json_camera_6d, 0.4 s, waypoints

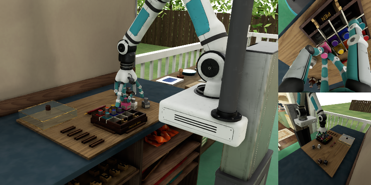R -65 29 1314, -4 95 32, -79 -22 57, 17, tips 0 -17 147, 96 -31 143, 10 13 147, -9 13 147, -90 -29 144. Base. Camera 560, 4 -95 -32
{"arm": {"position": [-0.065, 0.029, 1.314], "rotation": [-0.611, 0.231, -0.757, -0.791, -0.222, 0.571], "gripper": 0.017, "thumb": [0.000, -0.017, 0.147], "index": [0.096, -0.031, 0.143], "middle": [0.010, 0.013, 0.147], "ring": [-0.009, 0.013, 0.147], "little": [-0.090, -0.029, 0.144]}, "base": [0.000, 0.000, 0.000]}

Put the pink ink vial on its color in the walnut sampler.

{"arm": {"position": [-0.066, 0.033, 1.317], "rotation": [-0.632, 0.242, -0.736, -0.774, -0.234, 0.588], "gripper": 0.003, "thumb": [0.000, -0.010, 0.143], "index": [0.095, -0.031, 0.143], "middle": [0.006, 0.008, 0.144], "ring": [-0.005, 0.007, 0.143], "little": [-0.090, -0.029, 0.145]}, "base": [0.000, 0.000, 0.000]}
